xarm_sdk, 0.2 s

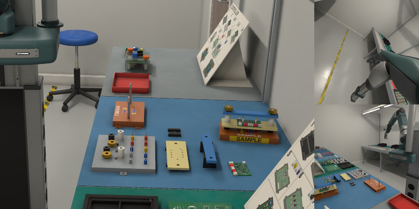R 586 -333 356, 0 0 -100, 83 -56 0, 96, tips 15 -12 123, 21 106 124, 4 106 125. Base. Camera 1724 310 679, -92 12 -36, 12 99 4
arm.set_servo_cartesian([585.9, -333.1, 356.0, 179.9, -0.4, 55.9])
arm.set_gripper_position(850)
arm.move_thumb(15.0, -12.0, 123.1)
arm.move_index(21.2, 105.6, 124.3)
arm.move_middle(4.0, 106.3, 125.3)
base.move(0.0, 0.0, 0.0)

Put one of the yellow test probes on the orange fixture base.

arm.set_servo_cartesian([587.2, -333.3, 355.2, 180.0, -0.3, 55.9])
base.move(-13.6, 0.0, -0.3)
